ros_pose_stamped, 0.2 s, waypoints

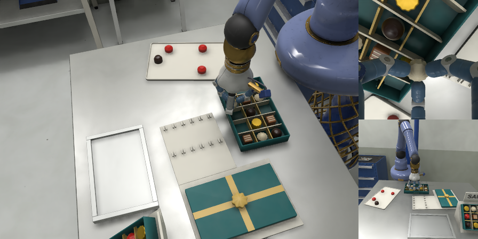R 412 207 945, 1 0 -100, 99 14 1, 20, tips 0 -19 133, 16 9 133, -15 9 133. Camera 581 743 1657, -2 -58 -82, -99 12 -6
pose: {position: {x: 0.4118, y: 0.2072, z: 0.9455}, orientation: {x: 0.657, y: 0.754, z: 0.000, w: 0.004}}
gripper: {position: 0.0205}
thumb: {thumb_x: 0.0000, thumb_y: -0.0191, thumb_z: 0.1328}
index: {index_x: 0.0158, index_y: 0.0089, index_z: 0.1326}
middle: {middle_x: -0.0152, middle_y: 0.0088, middle_z: 0.1328}

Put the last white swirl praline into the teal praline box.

pose: {position: {x: 0.4014, y: 0.2245, z: 0.9407}, orientation: {x: 0.661, y: 0.751, z: 0.000, w: -0.001}}
gripper: {position: 0.0058}
thumb: {thumb_x: 0.0000, thumb_y: -0.0101, thumb_z: 0.1276}
index: {index_x: 0.0043, index_y: 0.0020, index_z: 0.1250}
middle: {middle_x: -0.0033, middle_y: 0.0018, middle_z: 0.1248}
